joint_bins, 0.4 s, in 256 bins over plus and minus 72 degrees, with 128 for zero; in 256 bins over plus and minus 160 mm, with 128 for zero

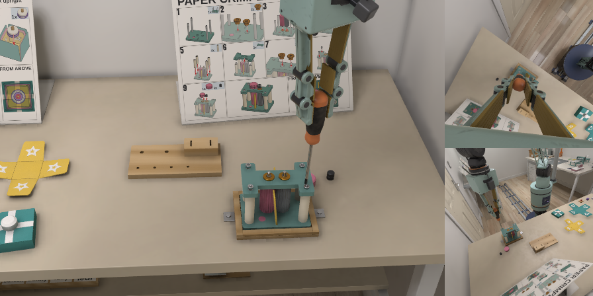R joints 56 34 82 0 64 97, 496 -701 287, 0 0 -100, -45 89 0, 28. Torso joints 46. Base. Camera -322 -510 869, 77 -3 -63, -5 -100 0

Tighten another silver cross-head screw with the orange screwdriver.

128 127 129 128 127 65 29 128 128 128 128
